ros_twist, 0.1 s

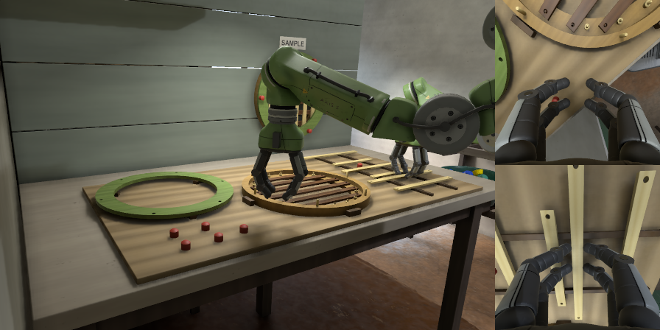R 192 -458 33, 0 0 -100, -58 82 0, 16, tips 18 -16 147, 18 16 147, -18 16 147, -18 -17 146. L 612 -39 91, 0 0 -100, -97 25 0, 24, tips 18 20 147, 18 -20 146, -18 -19 146, -18 20 146. Base. Camera 636 739 350, 6 -97 -25, -100 -7 3

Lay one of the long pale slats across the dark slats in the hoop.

right_twist: {linear: {x: 0.000, y: 0.000, z: 0.000}, angular: {x: 0.00, y: 0.00, z: 0.00}}
right_gripper: {position: 0.000}
right_thumb: {thumb_x: 0.000, thumb_y: 0.091, thumb_z: -0.046}
right_index: {index_x: 0.000, index_y: -0.139, index_z: -0.066}
right_middle: {middle_x: 0.000, middle_y: -0.138, middle_z: -0.075}
right_ring: {ring_x: 0.000, ring_y: 0.135, ring_z: -0.065}
left_twist: {linear: {x: 0.000, y: 0.000, z: 0.000}, angular: {x: 0.00, y: 0.00, z: 0.00}}
left_gripper: {position: 0.024}
left_thumb: {thumb_x: 0.000, thumb_y: 0.000, thumb_z: 0.000}
left_index: {index_x: 0.000, index_y: 0.000, index_z: 0.000}
left_middle: {middle_x: 0.000, middle_y: 0.000, middle_z: 0.000}
left_ring: {ring_x: 0.000, ring_y: 0.000, ring_z: 0.000}
cmd_vel: {linear: {x: 0.000, y: 0.000}, angular: {z: 0.00}}
